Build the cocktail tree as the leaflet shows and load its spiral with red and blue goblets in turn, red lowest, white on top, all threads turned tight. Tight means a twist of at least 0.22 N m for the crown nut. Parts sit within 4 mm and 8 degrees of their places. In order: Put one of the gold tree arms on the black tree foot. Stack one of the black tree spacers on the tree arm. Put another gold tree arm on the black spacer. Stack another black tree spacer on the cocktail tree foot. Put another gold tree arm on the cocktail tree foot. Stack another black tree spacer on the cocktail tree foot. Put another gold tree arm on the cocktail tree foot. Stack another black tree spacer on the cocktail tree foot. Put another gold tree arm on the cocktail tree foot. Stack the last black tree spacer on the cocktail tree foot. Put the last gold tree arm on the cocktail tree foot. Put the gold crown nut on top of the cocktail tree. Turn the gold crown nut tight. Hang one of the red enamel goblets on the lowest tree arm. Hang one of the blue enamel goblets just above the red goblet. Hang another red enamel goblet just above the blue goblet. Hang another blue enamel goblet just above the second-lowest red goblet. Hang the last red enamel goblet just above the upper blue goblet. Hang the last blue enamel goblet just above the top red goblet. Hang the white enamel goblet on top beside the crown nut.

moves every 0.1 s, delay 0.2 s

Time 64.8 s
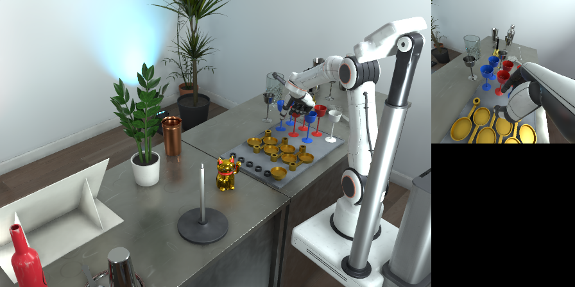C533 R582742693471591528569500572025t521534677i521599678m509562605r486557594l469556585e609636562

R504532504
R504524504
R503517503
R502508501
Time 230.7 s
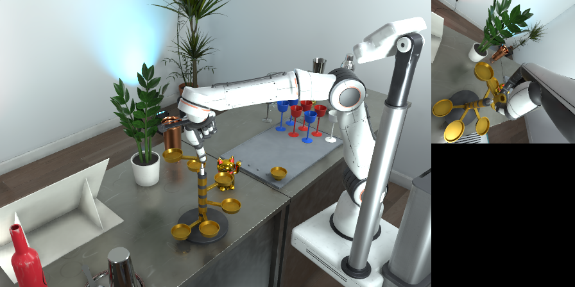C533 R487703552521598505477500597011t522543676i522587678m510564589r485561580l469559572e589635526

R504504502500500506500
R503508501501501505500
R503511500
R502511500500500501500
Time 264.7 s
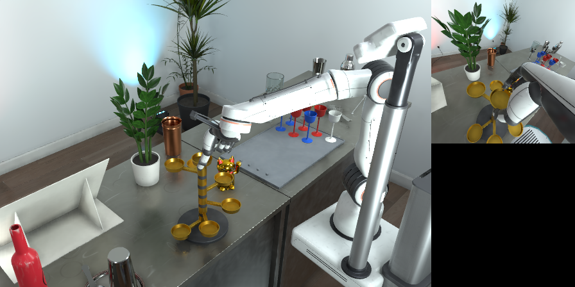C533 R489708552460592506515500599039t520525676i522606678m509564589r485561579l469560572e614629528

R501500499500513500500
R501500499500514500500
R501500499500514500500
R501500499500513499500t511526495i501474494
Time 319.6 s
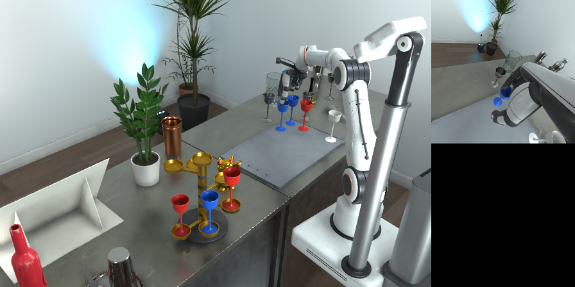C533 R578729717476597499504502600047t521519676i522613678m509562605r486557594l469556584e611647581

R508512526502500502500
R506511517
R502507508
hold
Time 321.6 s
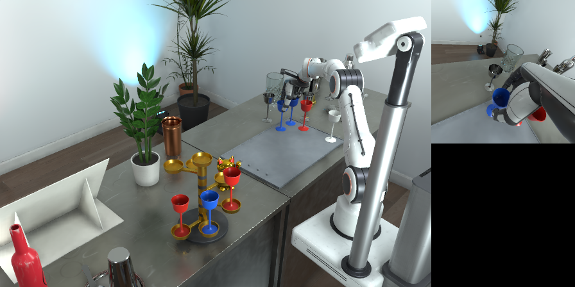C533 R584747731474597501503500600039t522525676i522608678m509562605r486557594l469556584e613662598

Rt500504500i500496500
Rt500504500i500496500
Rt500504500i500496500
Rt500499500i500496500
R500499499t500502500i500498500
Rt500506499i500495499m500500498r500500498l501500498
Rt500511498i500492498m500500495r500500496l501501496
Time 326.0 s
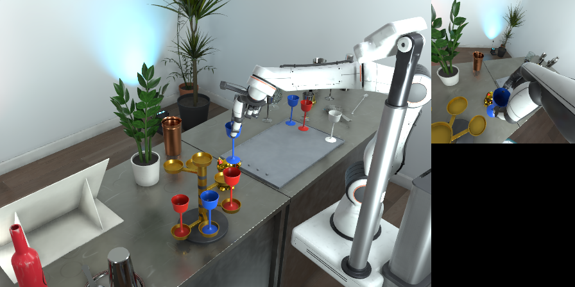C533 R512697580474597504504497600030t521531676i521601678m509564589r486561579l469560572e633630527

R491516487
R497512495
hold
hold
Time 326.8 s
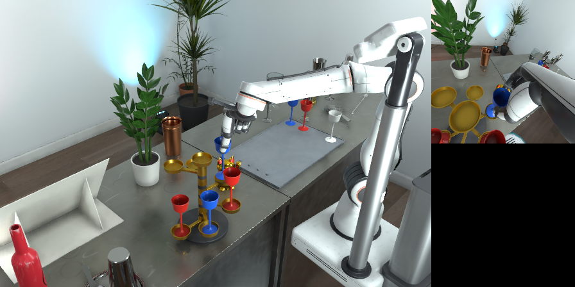C533 R506704570474597502503499600030t521531676i521601678m509564589r486561579l469560572e628630528

R502500502
hold
R501499501
hold
hold
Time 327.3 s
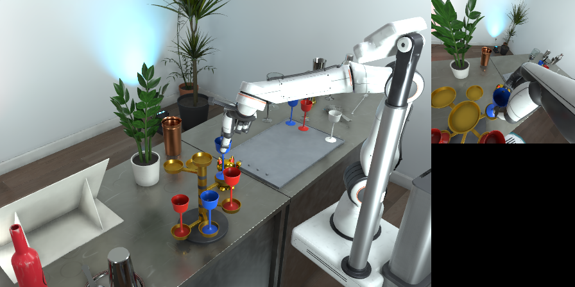C533 R506704571474597501503499600030t521531676i521601678m509564589r486561579l469560572e629630528

R503504500
R504508500500500501500
R503509500
R502507501
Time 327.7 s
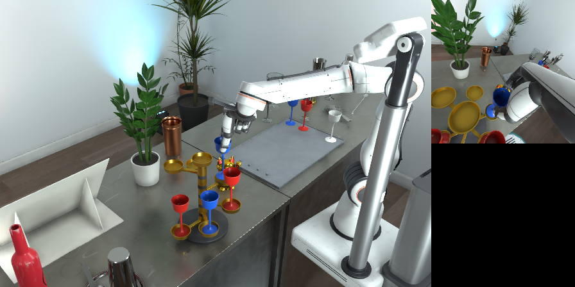C533 R506705571474597501503499600030t521531676i521601678m509564589r486561579l469560572e629630528

R501506501
R501504501
R501502500
hold
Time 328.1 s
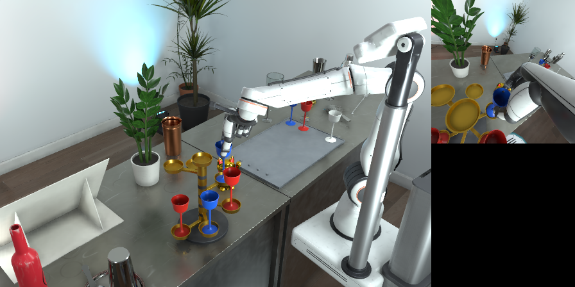C533 R507709571473596501503499600030t521531676i521601678m509564589r486561579l469560572e629630528

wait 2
Rt500505499i500495499
Rt500499500i500499500
R501500501i500501500
Rt500499500i500502500
Rt500498500i500503500
Rt500497500i500503500
Rt500492500i500508500m500499506r500498505l501498505
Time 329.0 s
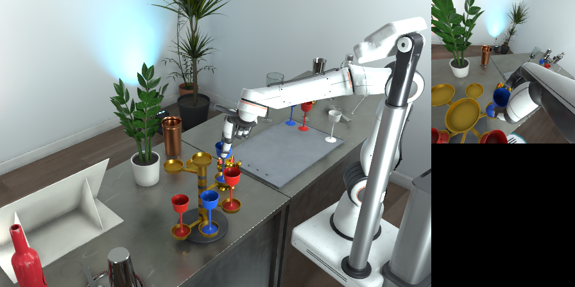C533 R507709571473596501503499600033t521529677i521604678m509564589r486561579l469560572e629630528

Rt500491500i500509500m500499508l500498505
Rm500500508r500497510l501497508
Rm500500508r500499506l500499505
Rm500499507r499500505l500500504
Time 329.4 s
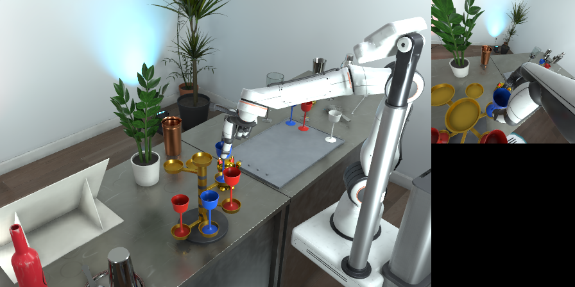C533 R507709571473596501503499600045t521521677i521612678m509563596r486559584l469558576e629630528

Rm500499506r500500503l500500502
Rr500499504l500500502
Rm500500502r500500502l501500502
R501493500r500499502l501500502
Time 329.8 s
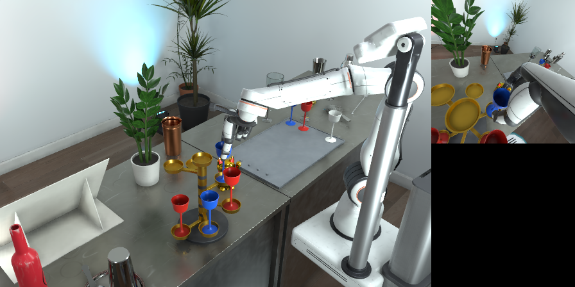C533 R507709571473596501503499600047t521519677i521613678m509562604r486558591l469557582e629630528

R501482500
R504472504l500499501
R508466510500501500500l500499501
R516470522500503500500
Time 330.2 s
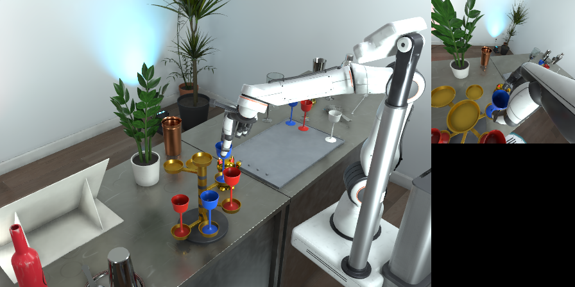C533 R507702571473596502503499600047t521519677i521613678m509562605r486557594l470556584e630630528

R525481536500504500500
R532492546500505500500
R535501550500506500500
R535506550501506500500
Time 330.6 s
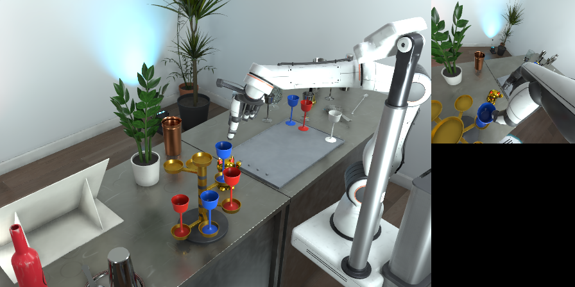C533 R515694582473596502507500600047t521519677i521613678m509562605r486557594l469556585e634630526

R535509549501506500500
R534510549501507500500
R534512549501508500500
R534513549502508499500
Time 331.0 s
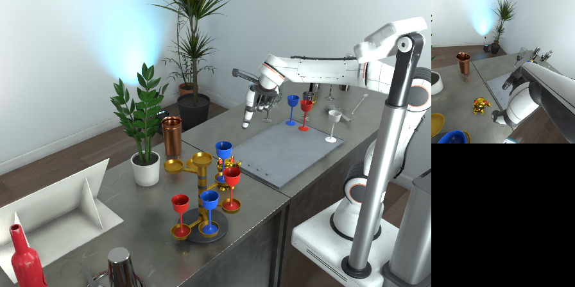C533 R530696604473596503515501599047t521519677i521613678m509562605r486557594l469556585e638631520

R534514550502508499500
R533514549502508500500
R533514549502508500500
R533514549501508499500
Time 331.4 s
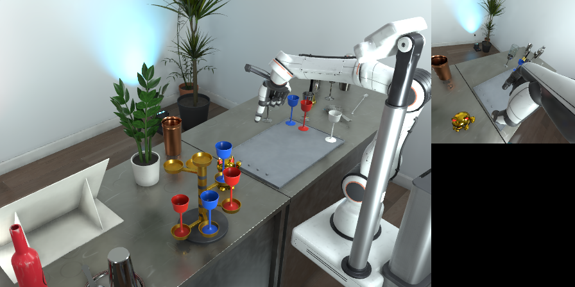C533 R546703628474596506527501596047t521519677i521614678m509562605r486557594l469555585e630630518

R533514549501508499500
R533514549502508499500
R533514549502508499500
R533515548502508500500
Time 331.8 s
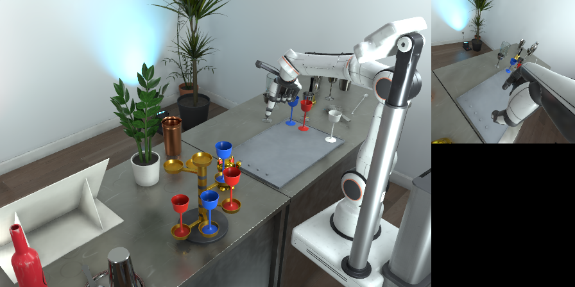C533 R558708647475596508535501594047t521519677i521614678m509562605r486557594l469555585e624629523

R532514549502508500500
R532513549502508499500
R532514549501508499500
R532514549501508500500
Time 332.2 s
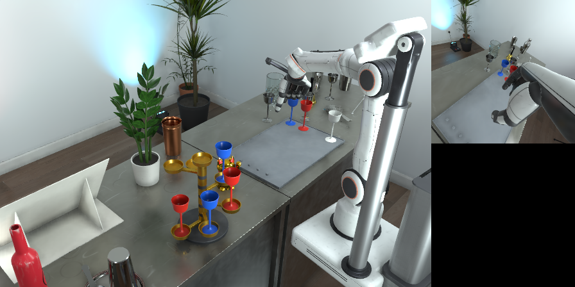C533 R572714669476596511545501589047t521519677i521614678m509562605r486557594l469555585e617629535

R532513549502507500500
R532513549502507499500
R532514549502506499500
R531514550502506499500
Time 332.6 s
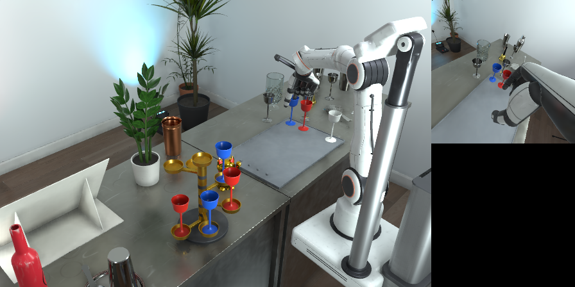C533 R588720693477597513555502584047t521519677i521614678m509562605r486557594l469555585e612634557

R531513550502506500500
R530513548502505500500
R530514546502504500500
R526514542502503499500
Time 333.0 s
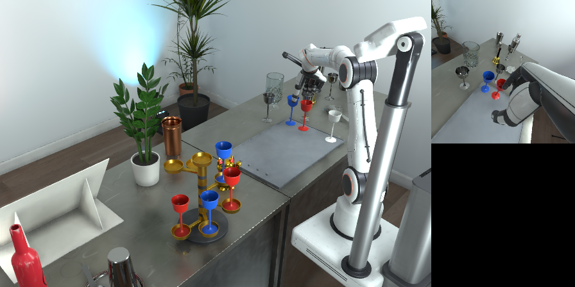C533 R600725712478597514560502580047t521519677i521614678m509562605r486557594l469555585e612641572

R521514535
R516514526
R510514517
R505510509
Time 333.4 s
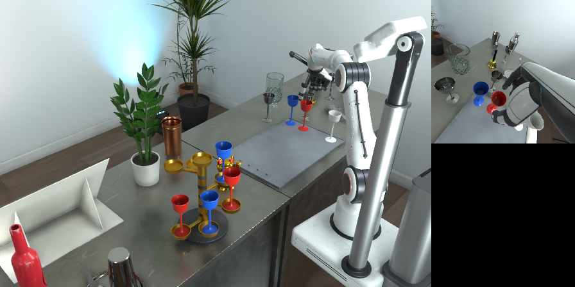C533 R610731730479597515563501578047t521519677i521614678m509562605r486557594l469555585e614652588

R501505503
hold
hold
hold
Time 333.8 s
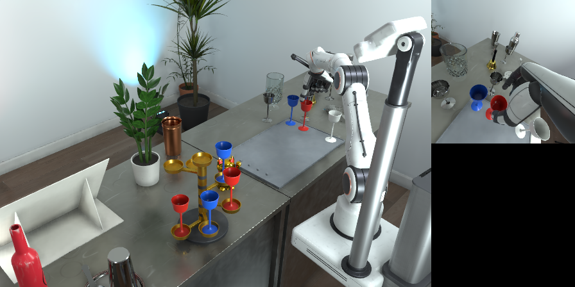C533 R613735734480597516563500578047t521519677i521614678m509562605r486557594l469555585e615657593

hold
hold
R499498497
hold
hold
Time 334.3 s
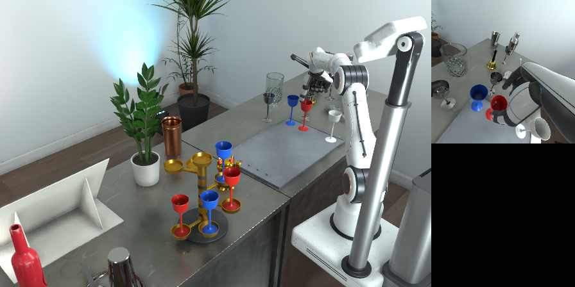C533 R612735734480597516563500578047t521519677i521614678m509562605r486557594l469555585e615656593

hold
R501505497
R501512496
R501516496
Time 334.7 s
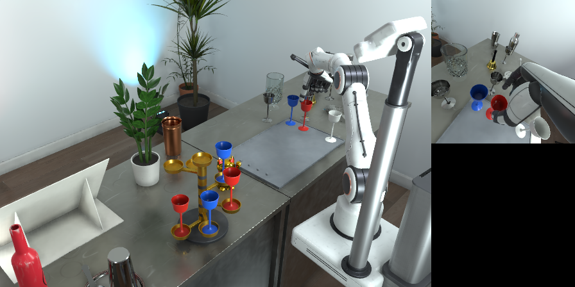C533 R612735733480597517563500578047t521519677i521614678m509562605r486557594l469555585e615656592

R501515497
R501514498
R500512499t500503500i500497500
R500510498t500506500i500495500
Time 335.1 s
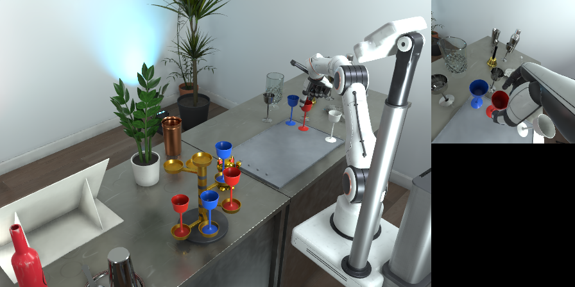C533 R613742733480597516563500578047t521519677i521614678m509562605r486557594l469555585e615657593

R500507498i500495500
Rt500505500i500494500
R500500499t500504500i500494500
Rt500504500i500494500
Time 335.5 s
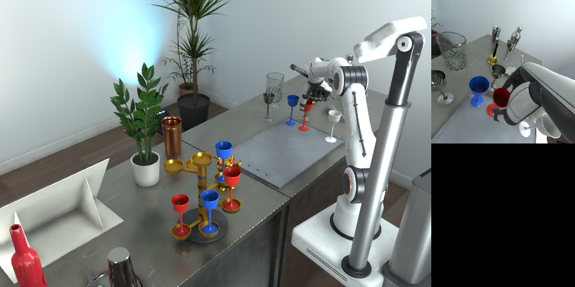C533 R613747733480597516563500578040t521524677i521609678m509562605r486557594l469555585e615658594

Rt500504500i500494500
Rt501504500i500494500
Rt501505500i500494500
Rt500502499i500497499
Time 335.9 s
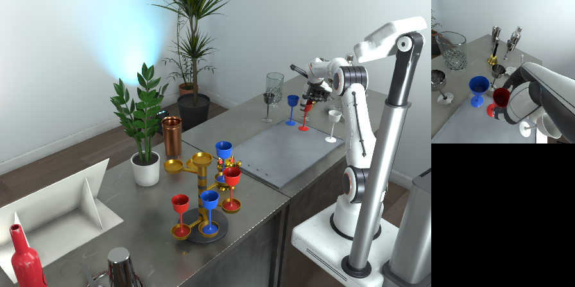C533 R613747733480597516563500578031t521529677i521602678m509562605r486557594l469555585e615658594

Rt500506499i501494498m500500498r500501498l501500498
R500497498t500509499i501490498m500499495r500500496l501501496
R499489497t501510498r500500496
R497482494t501510498m500500495r500500496l501501496
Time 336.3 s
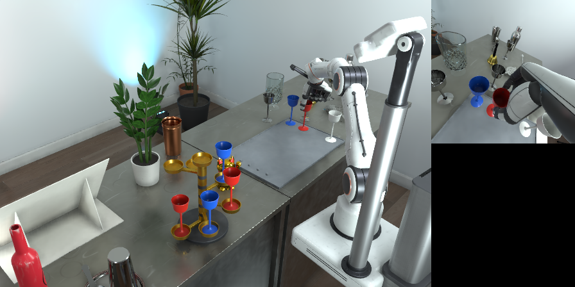C533 R613747733480597516563500578030t521530677i522600678m509562603r486557592l470556583e615658594

R489480484t501511498i501490498m500500495r500500496l501501497
R481483472t500510499r500500496l501501497
R474483462m500500496r500501496l500501497
R468482456499500500500m500500496r500501496l500501497
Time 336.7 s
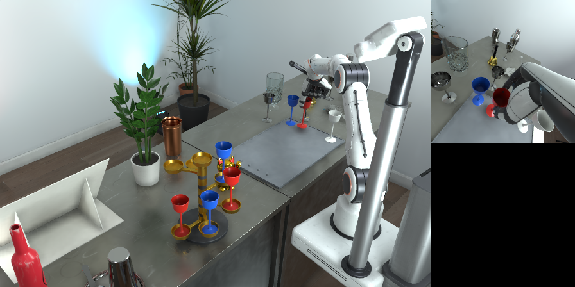C533 R608740726480596517563500578029t521530676i521600678m509561597r486557587l470557578e614651587

R465481453
R464481452m500501496r499501496l500501497
R464481451498499500500
R463481451
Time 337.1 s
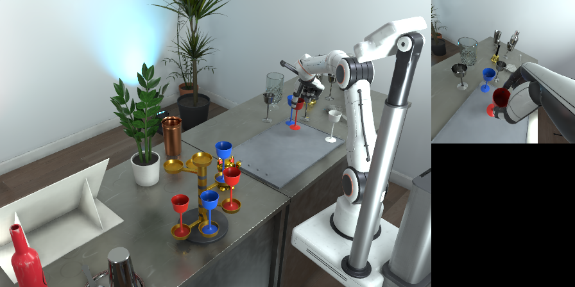C533 R596733710480596518563499578029t521530677i521600678m509561593r486558583l470558575e611643575

R462481451498498500500m500502498r500502498l500500499
R462481452
R462481452498498500500
R462481453498498500500
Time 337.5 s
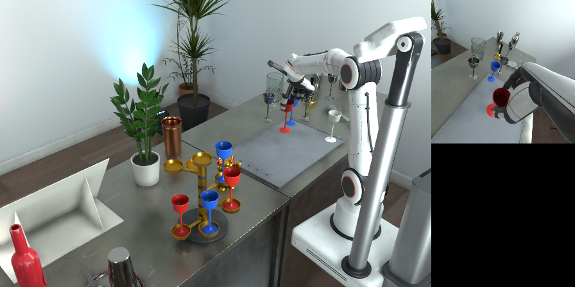C533 R577724686480596517562499578030t521530677i521600678m509564589r486560580l469559573e610633554

R462481453498498500500
R461481453
R461481453498498501500
R461482453498497501500
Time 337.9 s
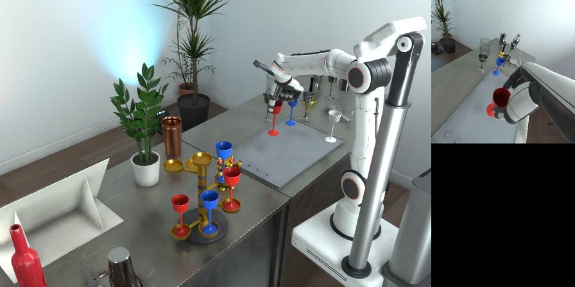C533 R561716666480596517561498579031t521530677i521600678m509564589r486560579l469559573e611630542

R461482454
R461482455498498500500
R460481455498498500500
R460481454498498500500
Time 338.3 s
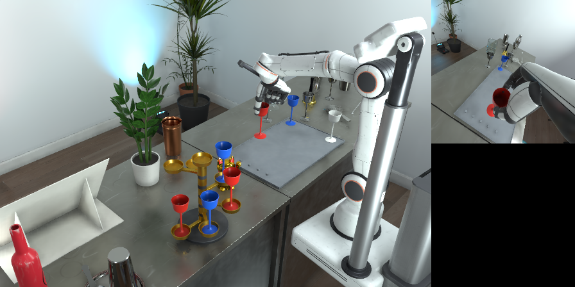C533 R546709648479596517559499581031t521530677i521600678m509564589r486560579l469559573e614630535

R459481454498497500500
R459482455
R460482456498498501500
R459483455498498501500
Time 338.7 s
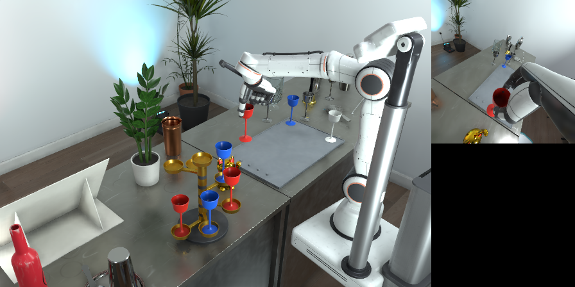C533 R528701628479596516557499582031t521530677i521600678m509564589r486560579l469559573e614629533

R459483456498498500500
R457483456498497500500
R458485456
R458486456
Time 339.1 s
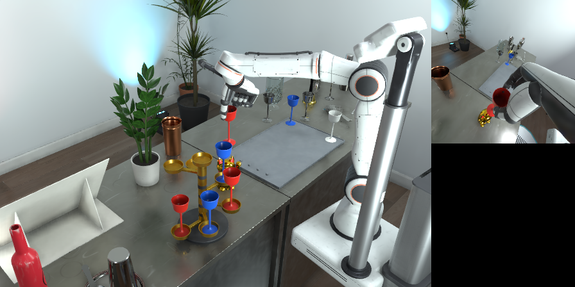C533 R508693607479597515555499583031t521530677i521600678m509564589r486560579l469559573e605630534

R458488457499498501500
R460492459
R465497464
R471502470
